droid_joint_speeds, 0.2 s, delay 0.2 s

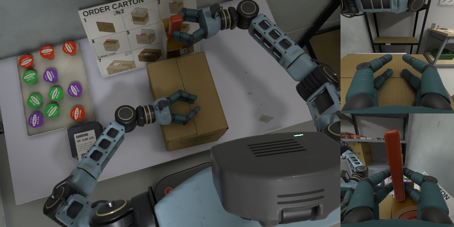R joints 38 28 -40 67 135 -65 -6, 554 -46 380, 10 100 0, 99 -10 4, 15, tips 17 -16 130, 19 15 130, -19 19 131, -19 -12 130. L joints 20 37 -59 93 130 -45 -13, 351 -38 249, -8 -98 -16, -100 8 0, 20, tips 19 18 131, 19 -18 131, -19 -17 131, -19 19 131. Torso joints 868. Base. Camera 96 128 1250, 24 -8 -97, -33 -94 0

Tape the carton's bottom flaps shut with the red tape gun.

[0.11, 0.17, -0.06, 0.30, 0.09, 0.13, 0.22, 1.00, 0.000, 0.000, 0.000, 0.000, 0.000, 0.000, 0.000, 0.000, 0.000, 0.000, 0.000, 0.000, 0.00, 0.00, 0.00, 0.00, 0.00, 0.00, 0.00, 0.82, 0.000, 0.000, 0.000, 0.000, 0.000, 0.000, 0.000, -0.005, -0.002, 0.000, 0.000, 0.000, 0.000, 0.000, 0.000, 0.00]
